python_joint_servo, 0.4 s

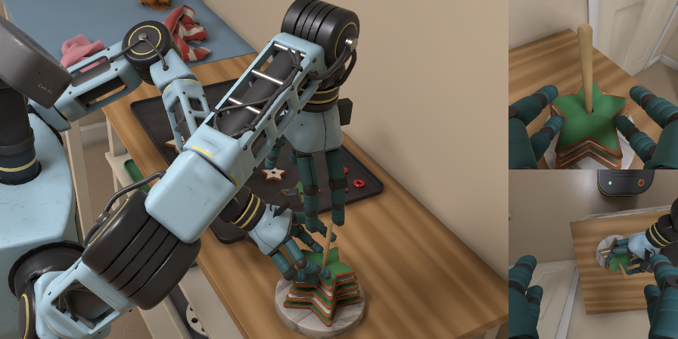R joints -17 145 50 75 140 -115 -60, 399 -259 369, 0 0 -100, 0 100 0, 112, tips 19 -66 131, 19 66 131, -19 66 131, -19 -66 131. L joints 117 2 -109 104 -132 53 5, 496 -167 115, 71 -46 -53, -54 -84 0, 72, tips 19 44 130, 19 -44 131, -19 -41 131, -19 32 131. Torso joints 553. Base. Camera 73 -852 912, 31 73 -61, 93 -37 4
right.servo_j([-0.296, 2.532, 0.865, 1.306, 2.451, -2.009, -1.048])
right.gripper.move(0.112)
right.move_thumb(0.019, -0.066, 0.131)
right.move_index(0.019, 0.066, 0.131)
right.move_middle(-0.019, 0.066, 0.131)
right.move_ring(-0.019, -0.066, 0.131)
left.servo_j([2.042, 0.042, -1.910, 1.808, -2.302, 0.925, 0.088])
left.gripper.move(0.072)
left.move_thumb(0.019, 0.044, 0.130)
left.move_index(0.019, -0.044, 0.131)
left.move_middle(-0.019, -0.041, 0.131)
left.move_ring(-0.019, 0.032, 0.131)
torso.move(0.553)
base.move(0.000, 0.000, 0.000)

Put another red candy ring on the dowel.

left.servo_j([2.041, 0.043, -1.910, 1.808, -2.303, 0.925, 0.089])
left.gripper.move(0.111)
left.move_thumb(0.019, 0.063, 0.132)
left.move_index(0.019, -0.065, 0.131)
left.move_middle(-0.019, -0.064, 0.131)
left.move_ring(-0.019, 0.060, 0.133)
